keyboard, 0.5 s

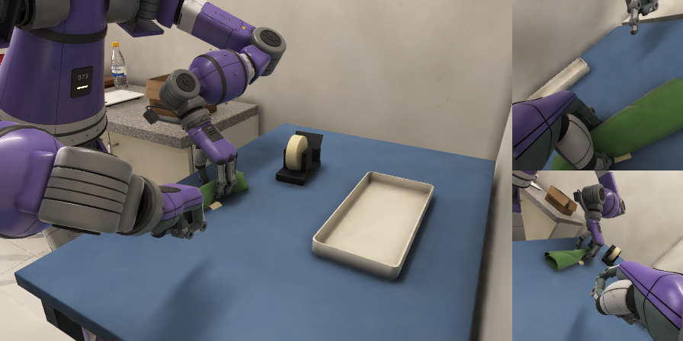R -106 329 459, 13 97 22, 35 -25 90, 0, tips 33 78 94, 29 110 121, 5 40 64, -10 38 59. L -86 379 730, 0 100 0, -79 0 61, 23, tips 15 -21 125, 24 -60 126, 7 -57 126, -10 -40 60. Base. Camera 396, 0 42 91, 100 0 0

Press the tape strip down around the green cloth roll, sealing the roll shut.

L> a3 w2 x15 thumb 0 -1 -1 index -1 2 0 ring 0 -1 -1
